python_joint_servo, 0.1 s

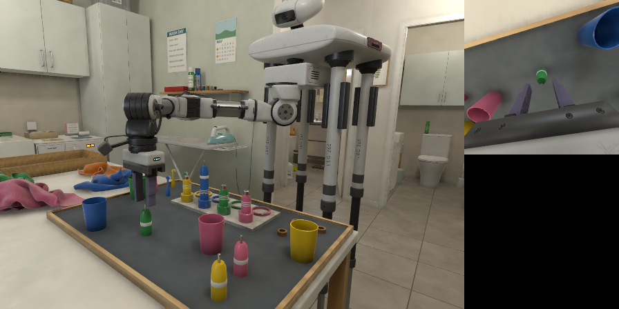R joints 36 92 -90 82 -88 90 -142, 826 52 106, 0 1 -100, 15 -99 -1, 43. Torso joints 686. Base. Camera 1090 669 333, -65 -74 -17, -75 66 2
arm.servo_j([0.635, 1.602, -1.575, 1.440, -1.536, 1.563, -2.484])
arm.gripper.move(0.043)
torso.move(0.686)
base.move(0.000, 0.000, 0.000)

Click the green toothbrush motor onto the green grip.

arm.servo_j([0.634, 1.566, -1.608, 1.438, -1.566, 1.526, -2.484])
